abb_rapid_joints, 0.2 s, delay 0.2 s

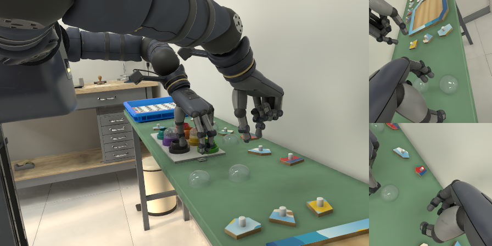R joints 109 82 -117 122 75 -47 21, 471 -310 138, 0 0 -100, 91 42 0, 12, tips 15 28 124, 15 66 125, 7 44 74, -10 41 66, -21 39 60. L joints 83 7 -99 106 58 -53 42, 391 -161 87, 0 1 -100, -39 92 1, 64, tips 15 -7 124, 24 -87 126, 6 -86 125, -10 -40 66, -22 -39 60. Torso joints 665. Base. Camera 179 -829 301, 27 94 -22, 95 -30 -8
T_ROB_R: MoveAbsJ [108.8,81.7,-116.6,122.2,75.5,-46.7,20.6], vmax, fine, tool0;
T_ROB_R: g_MoveTo 12.2;
T_ROB_R: Set_thumb [14.9,27.6,124.2];
T_ROB_R: Set_index [15.0,65.9,125.5];
T_ROB_R: Set_middle [6.7,43.7,74.3];
T_ROB_R: Set_ring [-10.0,40.6,66.3];
T_ROB_R: Set_little [-21.1,38.9,59.7];
T_ROB_L: MoveAbsJ [83.5,7.1,-98.6,105.7,57.6,-53.1,41.7], vmax, fine, tool0;
T_ROB_L: g_MoveTo 63.9;
T_ROB_L: Set_thumb [15.3,-7.2,124.4];
T_ROB_L: Set_index [24.0,-86.5,125.6];
T_ROB_L: Set_middle [5.9,-85.7,125.3];
T_ROB_L: Set_ring [-9.8,-39.9,66.0];
T_ROB_L: Set_little [-21.6,-38.9,59.5];
Set_torso [665.0];
Set_base [0.0,0.0,0.0];

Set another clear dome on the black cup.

T_ROB_R: MoveAbsJ [108.8,81.7,-116.5,122.2,75.6,-46.7,20.6], vmax, fine, tool0;
T_ROB_R: g_MoveTo 12.7;
T_ROB_R: Set_thumb [15.2,27.9,124.6];
T_ROB_R: Set_index [15.0,66.0,125.4];
T_ROB_R: Set_middle [6.6,43.7,74.5];
T_ROB_R: Set_ring [-10.1,40.7,66.5];
T_ROB_R: Set_little [-20.8,38.8,59.6];
T_ROB_L: MoveAbsJ [81.4,0.3,-99.3,99.1,55.6,-52.6,42.7], vmax, fine, tool0;
T_ROB_L: g_MoveTo 64.1;
T_ROB_L: Set_thumb [15.3,-7.1,124.4];
T_ROB_L: Set_index [23.9,-86.7,125.6];
T_ROB_L: Set_middle [5.9,-85.9,125.3];
T_ROB_L: Set_ring [-9.8,-39.8,65.9];
T_ROB_L: Set_little [-21.2,-39.1,59.0];
